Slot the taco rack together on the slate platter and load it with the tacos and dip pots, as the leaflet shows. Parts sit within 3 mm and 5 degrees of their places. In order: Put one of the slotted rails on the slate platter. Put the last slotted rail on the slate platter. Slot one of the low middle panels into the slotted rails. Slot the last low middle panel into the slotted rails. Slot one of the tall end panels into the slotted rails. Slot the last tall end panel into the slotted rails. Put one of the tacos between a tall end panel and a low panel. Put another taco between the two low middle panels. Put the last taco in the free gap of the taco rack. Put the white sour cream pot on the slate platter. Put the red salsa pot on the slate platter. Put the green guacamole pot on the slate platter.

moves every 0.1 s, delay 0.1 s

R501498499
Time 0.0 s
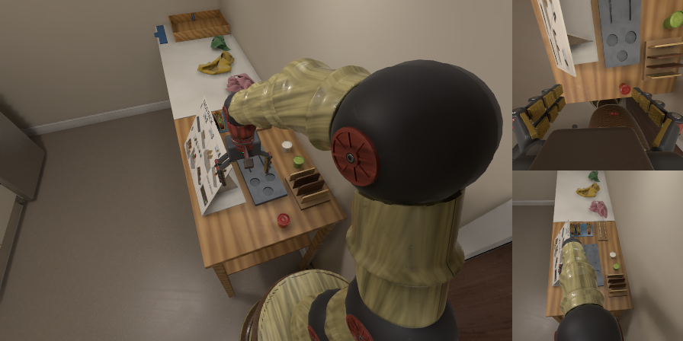C553 R490659363500600500597500525132e528533283

R501493499
R502483499
R502471499
R502462499
R501462499
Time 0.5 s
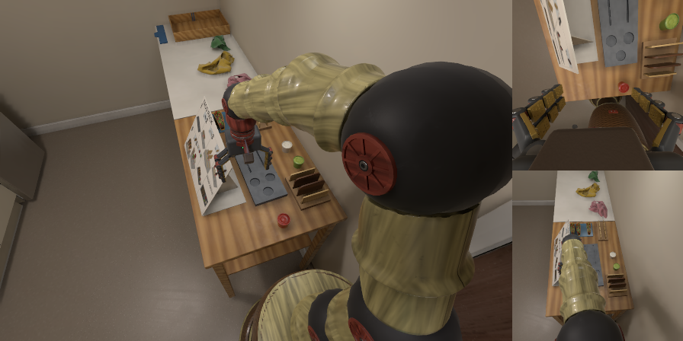C553 R490652363500600500597500525132e530532280

R501470500
R501483500
R501493500
hold
hold
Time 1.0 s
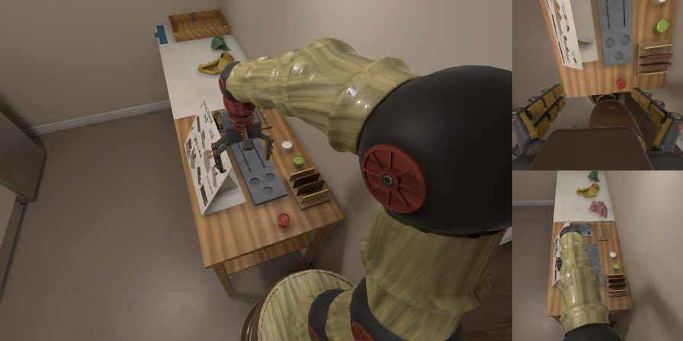C553 R490642363500600500597500525132e532530276

R502498498
hold
hold
R502498499
R503497499
hold
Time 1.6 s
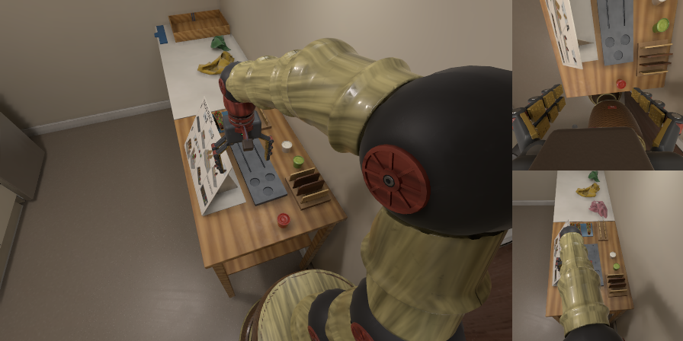C553 R490642363500600500597500525132e532530276

hold
hold
hold
B500503500
B499511500
B498521500
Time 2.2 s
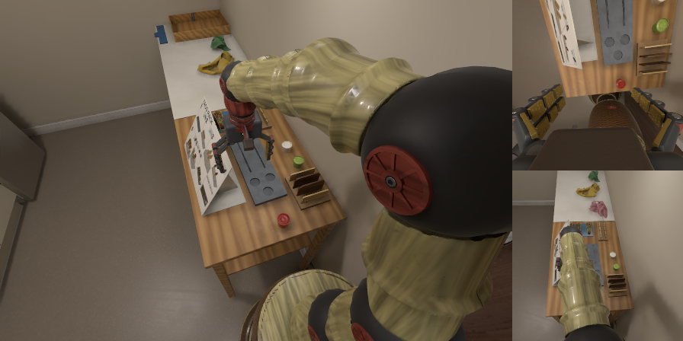C553 R491641363500600500597500525132e532530276

B497532500
B496542500
B495550500
B495555500
B495558500
